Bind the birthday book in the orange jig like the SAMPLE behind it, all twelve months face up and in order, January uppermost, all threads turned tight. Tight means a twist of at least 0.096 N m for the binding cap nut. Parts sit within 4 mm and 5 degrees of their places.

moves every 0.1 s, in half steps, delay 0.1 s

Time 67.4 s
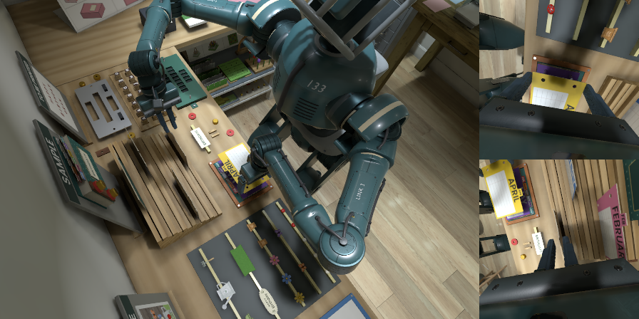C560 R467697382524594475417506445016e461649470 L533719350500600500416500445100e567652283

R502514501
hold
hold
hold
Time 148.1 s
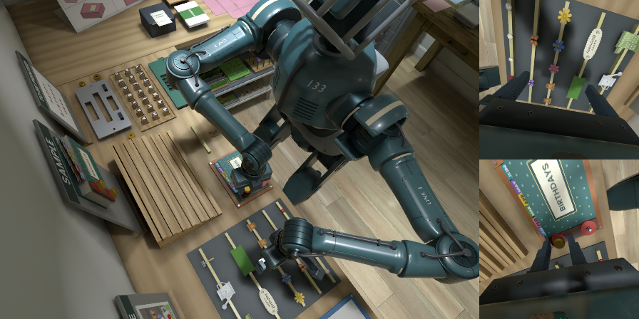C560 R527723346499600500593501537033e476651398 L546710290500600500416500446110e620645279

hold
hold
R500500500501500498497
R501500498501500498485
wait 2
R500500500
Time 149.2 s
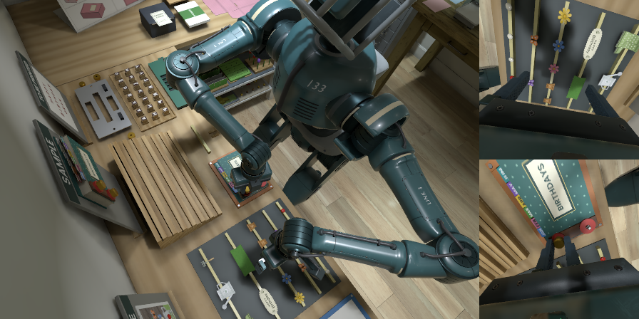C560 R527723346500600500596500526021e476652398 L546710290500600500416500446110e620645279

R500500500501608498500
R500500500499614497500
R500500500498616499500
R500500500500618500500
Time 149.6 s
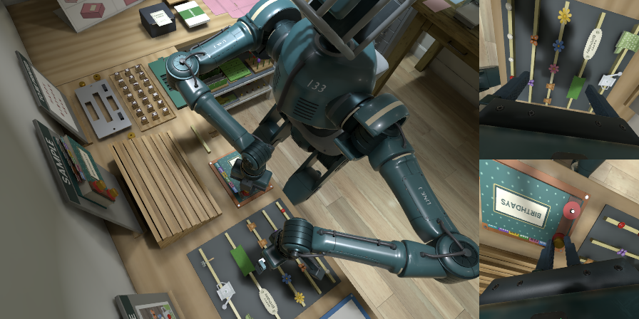C560 R527723346500600500588500452021e476653399 L546710290500600500416500446110e620645279

R500500500501618498500
R500500500499616497500
R500500500498618499500
R500500500500616500500
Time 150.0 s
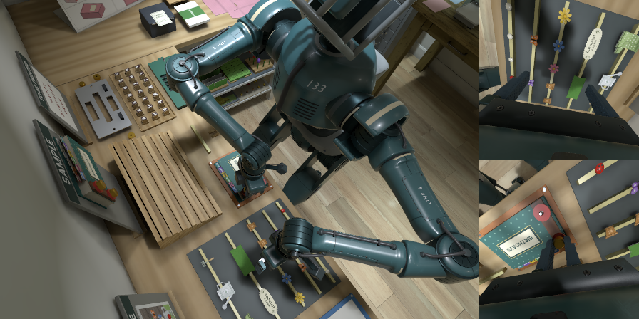C560 R527723346500600500519500402021e476655399 L546710290500600500416500446110e620645279

R500500500500618500500
R500500500498618499500
R500500500498618499500
R500500500501616498500
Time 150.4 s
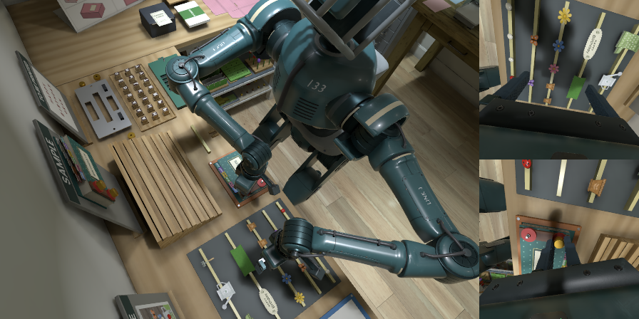C560 R527723346500600500436500423021e476658399 L546710290500600500416500446110e620645279

R500500500501618498500
R500500500500618500500
R500500500500616500500
R500500500498616499500
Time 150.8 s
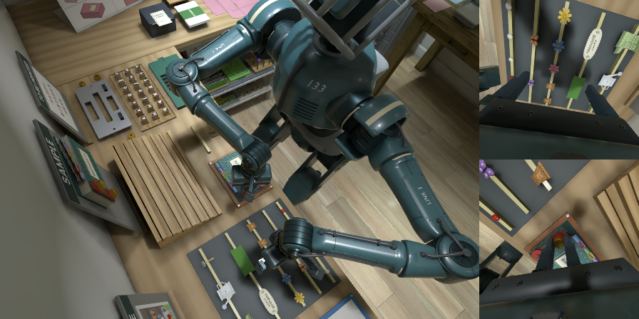C560 R527723346500600500400500500021e476661400 L546710290500600500416500446110e620645279

R500500500498616499500
R500500500501616498500
R500500500501616498500
R500500500500616500500
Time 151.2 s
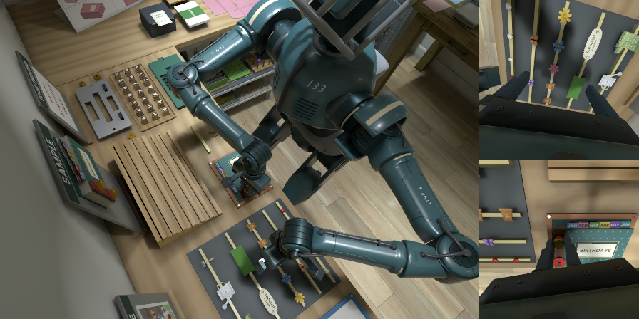C560 R527723346500600500436500576021e476664401 L546710290500600500416500446110e620645279

R500500500500614500500
R500500500498602499500
R500500500498584499510
R500500500500548500507
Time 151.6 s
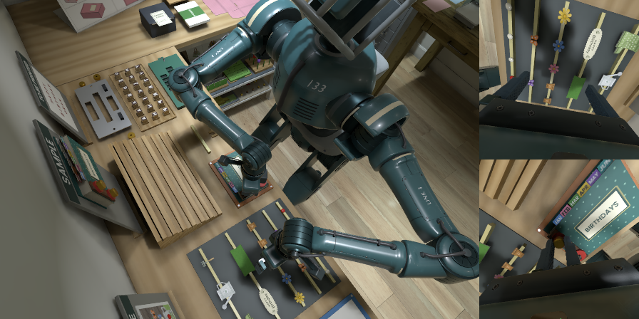C560 R527723346500600500513500599021e477668401 L546710290500600500416500446110e620645279

R500500500501518498500
hold
R500502500500494500500
R500502500499466502500
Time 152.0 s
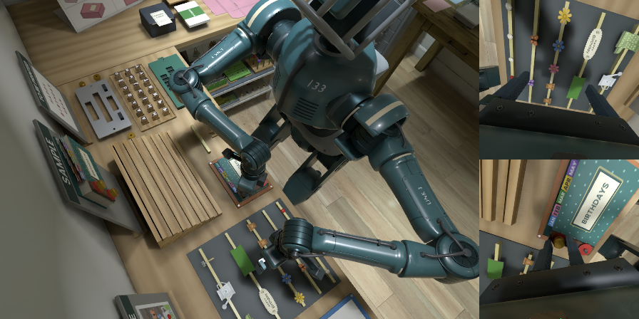C560 R527723346500600500535500594028e477670402 L546710290500600500416500446110e620645279

R500500500500436500500
R500498500500412500500
R500500500499396502500
R502500501499390502500
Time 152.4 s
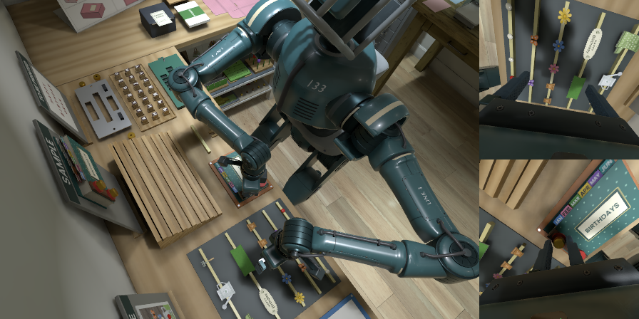C560 R527723346500600500493500600028e477667401 L546710290500600500416500446110e620645279

R500500500500388500500
R500500500500390500500
R500500500499390502500
R500498500499388502500
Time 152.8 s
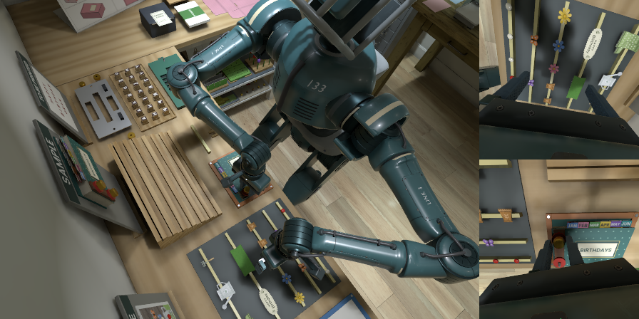C560 R527723346500600500422500562028e476663401 L546710290500600500416500446110e620645279

R500500500502390501500
R500500500502390501500
R500500500500390500500
R500500500500388500500
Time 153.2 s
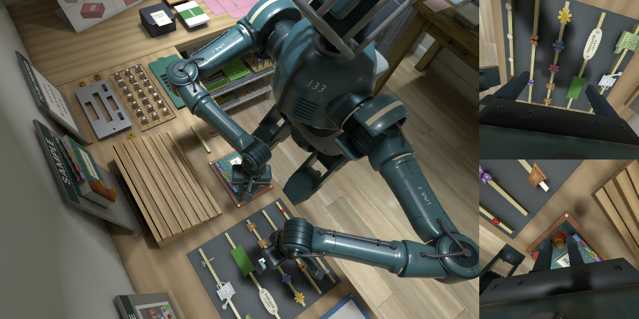C560 R527723346500600500401500484028e476660400 L546710290500600500416500446110e620645279

R500500500499388502500
R500500500499388502500
R500500500500390500500
R500500500500390500500
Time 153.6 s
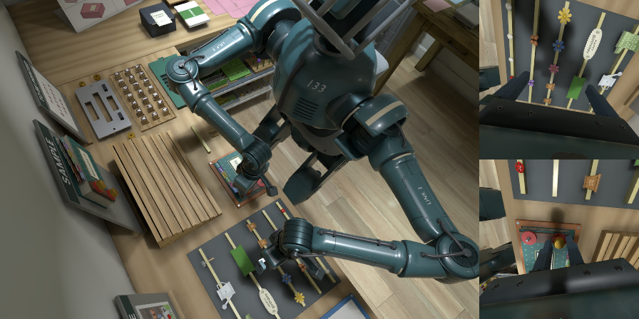C560 R527723346499600500446500416028e476657399 L546710290500600500416500446110e620645279

R500500500500390500500
R500500500502390501500
R498500499499392502500
R498500499499390502500
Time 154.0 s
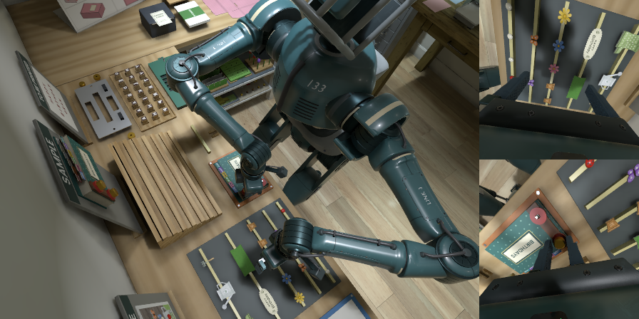C560 R527723346500600500525500403028e476655399 L546710290500600500416500446110e620645279

R500500500500388500500
R502500501502390501500
R500500500501392503500
R500500500500402500500
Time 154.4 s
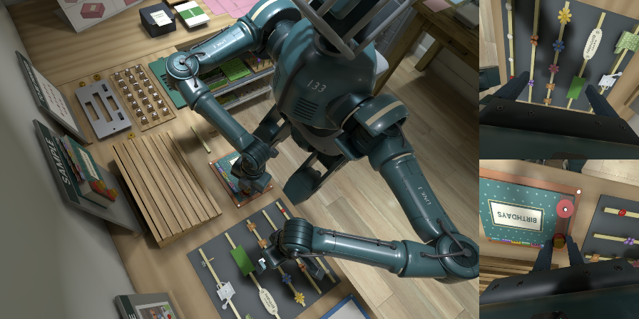C560 R527723346500600500588500453028e476653399 L546710290500600500416500446110e620645279

R500500500500420500500
R498500499500456500500
R500500500500484500500
R500500500
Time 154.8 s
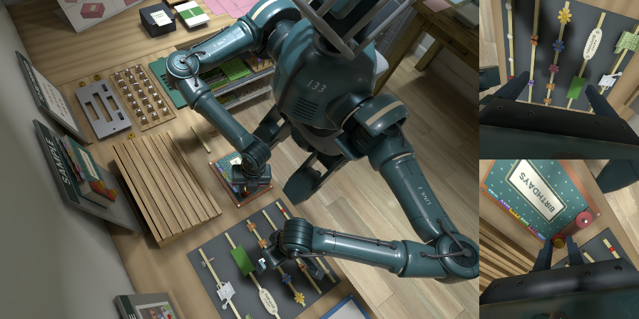C560 R527723346500600500600500508028e476652398 L546710290500600500416500446110e620645279

hold
R500500500500502500490
hold
R500500500500500500500
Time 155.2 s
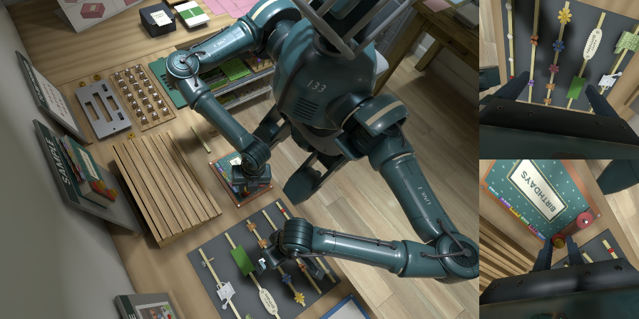C560 R527723346500600500600500509024e476652398 L546710290500600500416500446110e620645279

hold
R500500500500504500500
R500500500500532500496
R500500500500564500500
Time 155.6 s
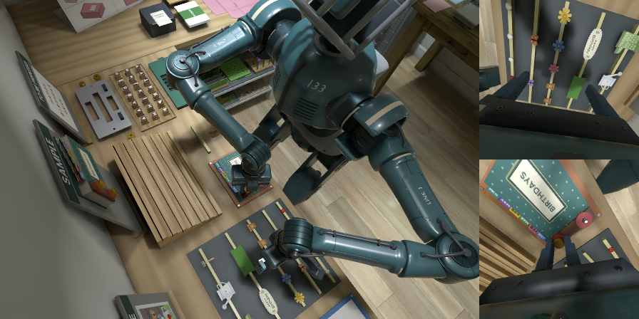C560 R527723346500600500600500505021e476652398 L546710290500600500416500446110e620645279

R500500500500588500500
R500500500500604500500
R500500500501610498500
R500500500499610497500
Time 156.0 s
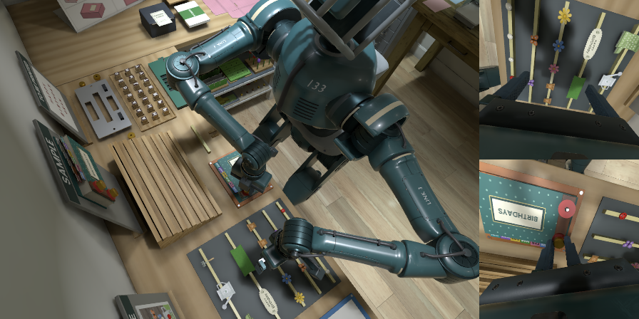C560 R527723346500600500580500441021e476653398 L546710290500600500416500446110e620645279

R500500500498612499500
R500500500500610500500
R500500500501608498500
R500500500498610499500
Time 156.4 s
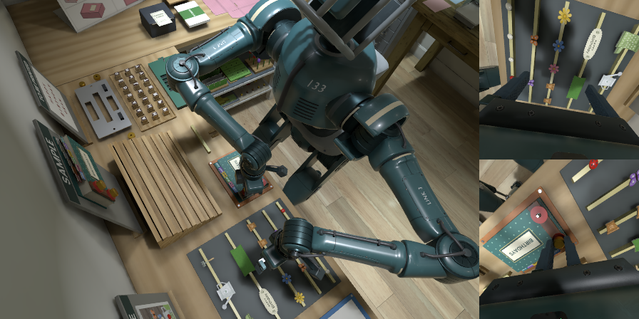C560 R527723346500600500510500401021e476655399 L546710290500600500416500446110e620645279

R500500500498612499500
R500500500500610500500
R500500500501610498500
R500500500499610497500
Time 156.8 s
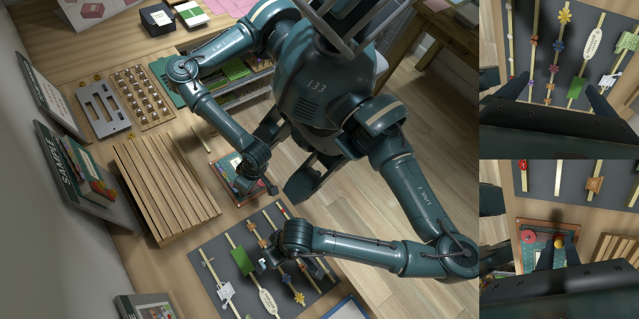C560 R527723346500600500434500425021e476657399 L546710290500600500416500446110e620645279

R500500500500612500500
R500500500500610500500
R500500500500610500500
R500500500500610500500
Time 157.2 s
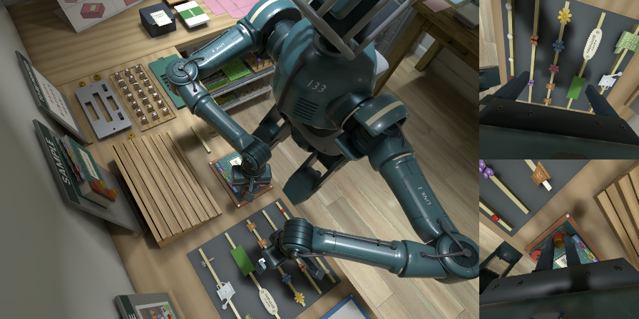C560 R527723346500600500400500499021e476660400 L546710290500600500416500446110e620645279

R500500500501610498500
R500500500499612497500
R500500500500610500500
R500500500500612500500
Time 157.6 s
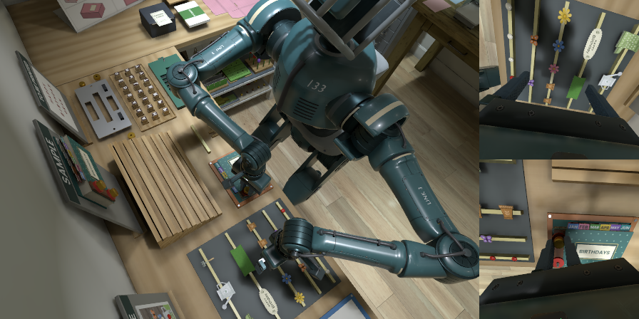C560 R527723346500600500432500573021e476663401 L546710290500600500416500446110e620645279

R500500500500610500500
R500500500501608498500
R500500500499596497500
R500500500500580500510
